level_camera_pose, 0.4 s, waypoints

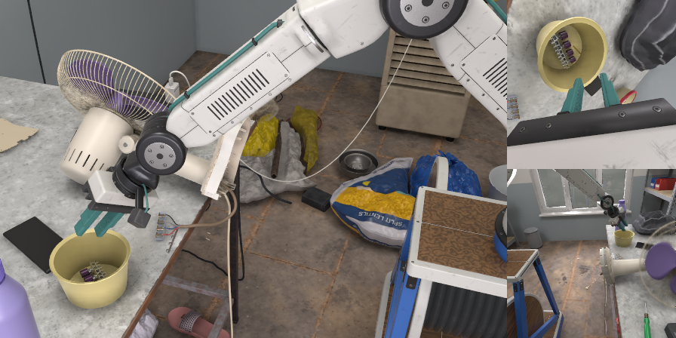R -272 666 746, -62 78 -2, -66 -54 -53, 30. Camera 796, 1 58 81, 100 -1 0
R432666437438578498434446447030

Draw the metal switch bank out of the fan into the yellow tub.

R444644437430572497440440447030
